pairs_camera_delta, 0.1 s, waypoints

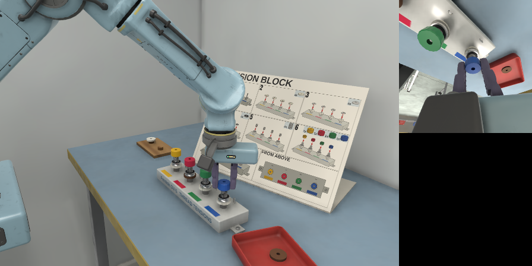R 40 104 706, -1 94 35, 99 4 -9, 25. Camera 427, 0 -94 -34

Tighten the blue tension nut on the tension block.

position x=+4 y=-3 z=+7 rotation rx=-0.8 ry=+38.1 rz=+14.2 grip=-25
